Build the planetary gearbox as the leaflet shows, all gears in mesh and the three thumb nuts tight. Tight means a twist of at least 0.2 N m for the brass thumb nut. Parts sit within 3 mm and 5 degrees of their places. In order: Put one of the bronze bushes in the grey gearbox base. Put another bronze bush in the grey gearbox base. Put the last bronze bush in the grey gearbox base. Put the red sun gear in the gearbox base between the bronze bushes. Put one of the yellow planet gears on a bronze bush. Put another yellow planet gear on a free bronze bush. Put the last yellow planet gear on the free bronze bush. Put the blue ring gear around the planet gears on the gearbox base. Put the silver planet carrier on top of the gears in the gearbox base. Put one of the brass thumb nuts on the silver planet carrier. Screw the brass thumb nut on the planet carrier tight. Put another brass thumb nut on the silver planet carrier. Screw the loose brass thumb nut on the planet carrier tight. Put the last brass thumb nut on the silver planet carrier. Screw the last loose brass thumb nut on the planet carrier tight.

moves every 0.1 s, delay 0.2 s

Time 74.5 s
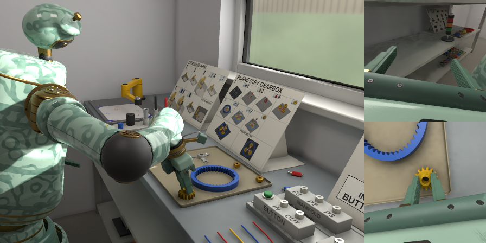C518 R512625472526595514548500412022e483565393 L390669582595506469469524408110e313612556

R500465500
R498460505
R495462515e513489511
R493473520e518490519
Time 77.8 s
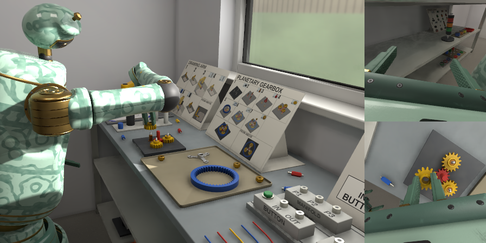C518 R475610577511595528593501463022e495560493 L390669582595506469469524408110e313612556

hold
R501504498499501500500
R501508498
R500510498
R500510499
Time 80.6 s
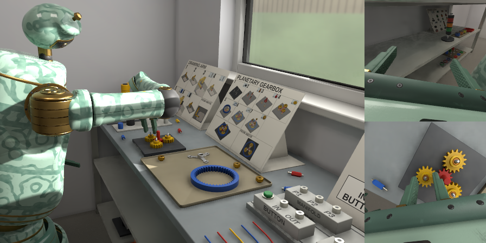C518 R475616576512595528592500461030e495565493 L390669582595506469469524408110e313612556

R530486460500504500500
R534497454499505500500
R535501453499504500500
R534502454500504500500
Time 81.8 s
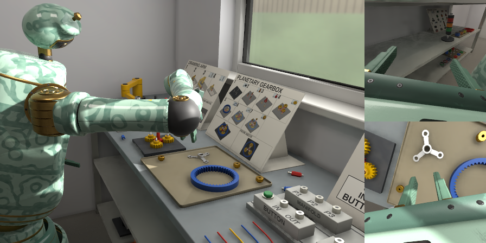C518 R513608528516595527586500449034e507559440 L390669582595506469469524408110e313612556

R534502454499504500500
R534502454500504500500
R534501454500504499500
R533501455500504499500
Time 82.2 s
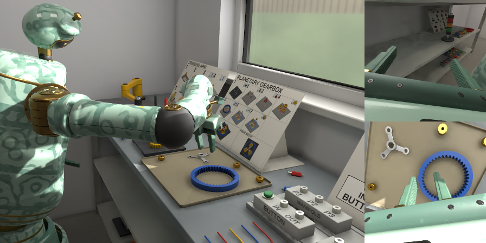C518 R529609506517595526582501443034e503560423 L390669582595506469469524408110e313612556

R531501458500504499500
R524500467500503500500
R517500477500502500500
R508500488
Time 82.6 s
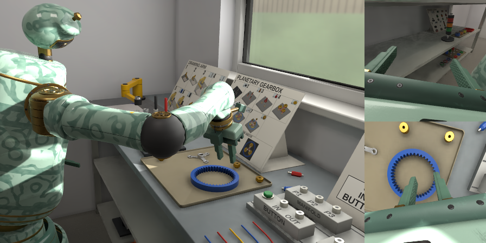C518 R543609489519595525579500439034e498561412 L390669582595506469469524408110e313612556

hold
hold
hold
hold
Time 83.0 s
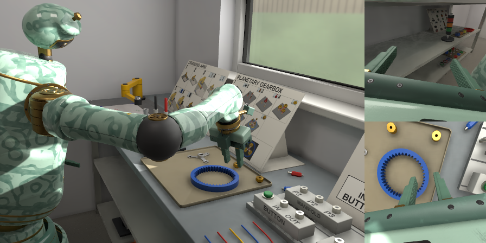C518 R547609484519595525579500438034e496561409 L390669582595506469469524408110e313612556

hold
hold
R500499501
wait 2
R499500500
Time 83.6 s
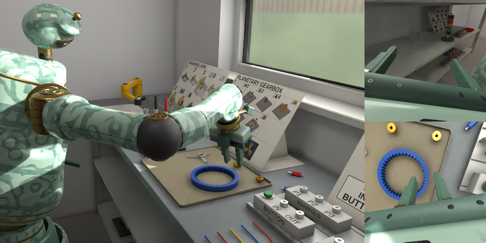C518 R547609485520595525579500438034e497561409 L390669582595506469469524408110e313612556

R499501500
R500508500
R500516501
R501526503
R501531503
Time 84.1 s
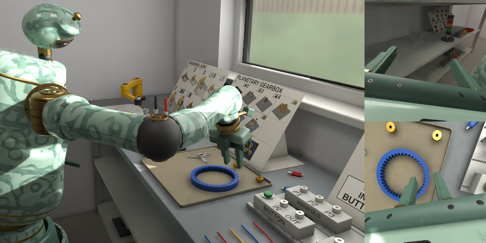C518 R546612485519595525579500438034e497561410 L390669582595506469469524408110e313612556

R501530503
R501524502
R501518502
R500514501500500499500
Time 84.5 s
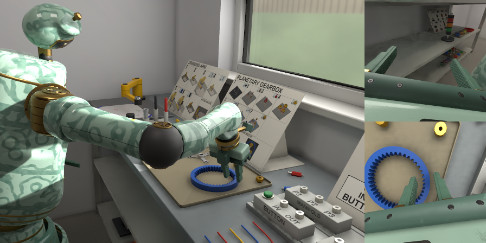C518 R547624486519595525579500438034e497566411 L390669582595506469469524408110e313612556

R500507501
R500502500
hold
hold
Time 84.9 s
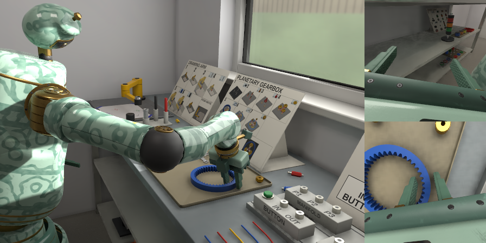C518 R547629487520595525579500438034e497568412 L390669582595506469469524408110e313612556

R500499500500500500466
hold
hold
hold
R499498500
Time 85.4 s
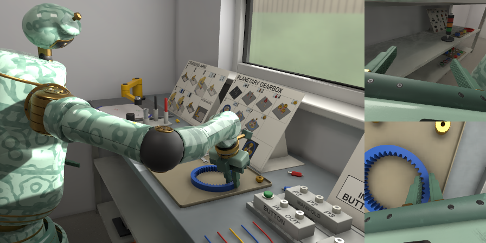C518 R547629487520595525579500438016e497568412 L390669582595506469469524408110e313612556

R499491500
R500482500
R500470500
R499460501
R494459508
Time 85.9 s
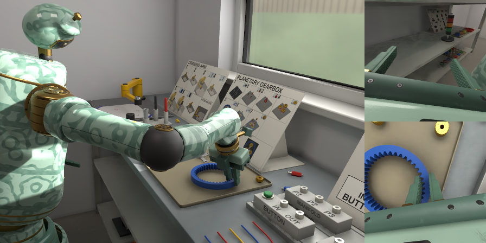C518 R547625487520595525579499438016e497567412 L390669582595506469469524408110e313612556

R489466516
R488480519
R490491515
R494497508501500500500
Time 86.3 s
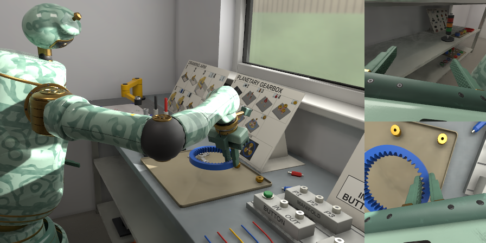C518 R545610490520595525579499438016e498562413 L390669582595506469469524408110e313612556

R497499503
hold
hold
R494499508
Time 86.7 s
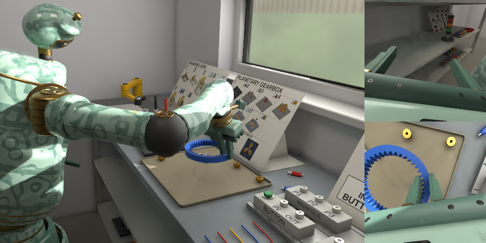C518 R542608494521595525579500438016e499561415 L390669582595506469469524408110e313612556

R488499519
R480499532500499501500e509496519
R474499541500498501500
R470499546500497501500
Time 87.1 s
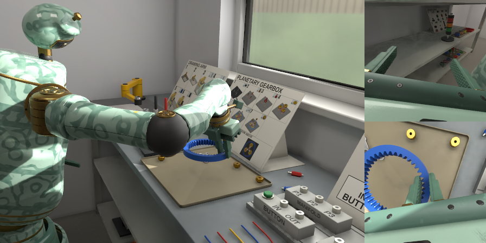C518 R540608497521595525578500438016e500561417 L390669582595506469469524408110e313612556

R469499548501497500500
R469499549501497500500
R469498548
R469498548501498501500
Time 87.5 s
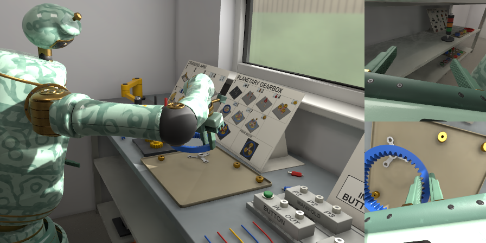C518 R528608515519595526580500441016e505560430 L390669582595506469469524408110e313612556

R469499548501497501500
R469499548
R469499548500498500500
R470500546500497500500
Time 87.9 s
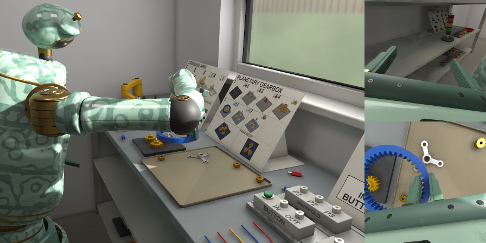C518 R515608535518595526582501443016e508560448 L390669582595506469469524408110e313612556

R472502543501497500500
R477510535
R483519525
R491523513
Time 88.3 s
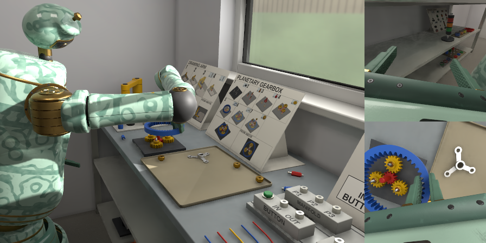C518 R503609555517595527584500446016e505560468 L390669582595506469469524408110e313612556

R497521505
R499513500
hold
R500499499500499500500
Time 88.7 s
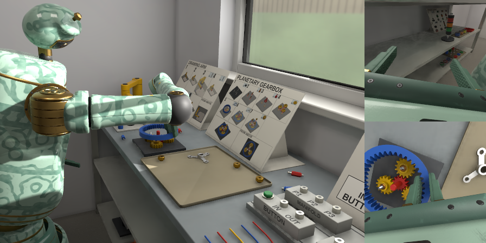C518 R498617562517595527584500446016e503565475 L390669582595506469469524408110e313612556

hold
hold
hold
hold
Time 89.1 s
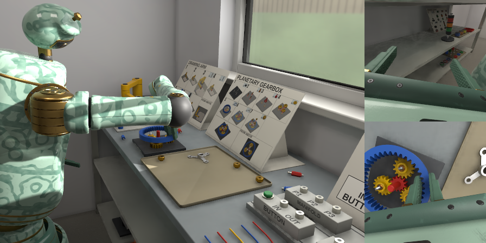C518 R498618562517595527585500447016e503566475 L390669582595506469469524408110e313612556

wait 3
R499504499
R498508498
R498509498501500500500
R499508499
R500509500
